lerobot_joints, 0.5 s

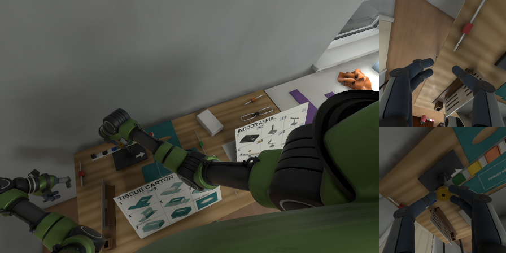R joints -37 25 75 17 -64 154, 546 165 935, 0 -1 -100, -49 -87 1, 24, tips 0 -21 145, 12 20 146, -12 21 146. L joints 43 10 89 40 -110 81, 437 458 891, 0 0 -100, 38 -92 0, 36, tips 0 27 145, 12 -26 146, -12 -26 146. Torso joints 719. Base. Camera 96 -22 1708, 47 -18 -86, -36 -93 0
{"right_j1.pos": -37.0, "right_j2.pos": 25.3, "right_j3.pos": 74.6, "right_j4.pos": 16.6, "right_j5.pos": -63.7, "right_j6.pos": 153.7, "right_grip.pos": 19, "right_thumb_x.pos": 0.0, "right_thumb_y.pos": -20.9, "right_thumb_z.pos": 145.3, "right_index_x.pos": 11.5, "right_index_y.pos": 19.7, "right_index_z.pos": 146.5, "right_middle_x.pos": -11.5, "right_middle_y.pos": 21.0, "right_middle_z.pos": 146.5, "left_j1.pos": 42.6, "left_j2.pos": 9.9, "left_j3.pos": 89.3, "left_j4.pos": 40.0, "left_j5.pos": -110.0, "left_j6.pos": 80.6, "left_grip.pos": 28, "left_thumb_x.pos": 0.0, "left_thumb_y.pos": 26.7, "left_thumb_z.pos": 145.4, "left_index_x.pos": 11.5, "left_index_y.pos": -25.8, "left_index_z.pos": 146.4, "left_middle_x.pos": -11.5, "left_middle_y.pos": -26.2, "left_middle_z.pos": 146.4, "t1.pos": 719.3, "forward.pos": 0.0, "left.pos": 0.0, "turn_left.pos": 0.0}

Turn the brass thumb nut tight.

{"right_j1.pos": -33.0, "right_j2.pos": 36.3, "right_j3.pos": 56.6, "right_j4.pos": 40.0, "right_j5.pos": -91.6, "right_j6.pos": 92.6, "right_grip.pos": 24, "right_thumb_x.pos": 0.0, "right_thumb_y.pos": -24.0, "right_thumb_z.pos": 145.4, "right_index_x.pos": 11.5, "right_index_y.pos": 22.8, "right_index_z.pos": 146.5, "right_middle_x.pos": -11.5, "right_middle_y.pos": 23.9, "right_middle_z.pos": 146.6, "left_j1.pos": 42.6, "left_j2.pos": 9.9, "left_j3.pos": 89.3, "left_j4.pos": 40.0, "left_j5.pos": -110.0, "left_j6.pos": 80.6, "left_grip.pos": 28, "left_thumb_x.pos": 0.0, "left_thumb_y.pos": 26.6, "left_thumb_z.pos": 144.6, "left_index_x.pos": 11.5, "left_index_y.pos": -25.9, "left_index_z.pos": 146.4, "left_middle_x.pos": -11.5, "left_middle_y.pos": -26.3, "left_middle_z.pos": 146.3, "t1.pos": 719.3, "forward.pos": -0.1, "left.pos": -0.2, "turn_left.pos": 0.0}
